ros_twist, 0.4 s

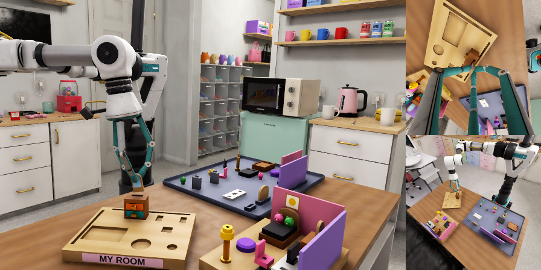R 539 -406 124, 14 11 -98, -59 81 0, 2, tips 0 -11 199, 5 3 199, -5 4 199. Base. Camera 1124 -841 374, -64 74 -20, 75 66 3

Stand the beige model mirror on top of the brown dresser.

twist: {linear: {x: 0.000, y: -0.002, z: -0.005}, angular: {x: -0.02, y: 0.00, z: -0.03}}
gripper: {position: 0.000}
thumb: {thumb_x: 0.000, thumb_y: 0.000, thumb_z: 0.000}
index: {index_x: 0.000, index_y: 0.000, index_z: 0.000}
middle: {middle_x: 0.000, middle_y: 0.000, middle_z: 0.000}
cmd_vel: {linear: {x: 0.000, y: 0.000}, angular: {z: 0.000}}
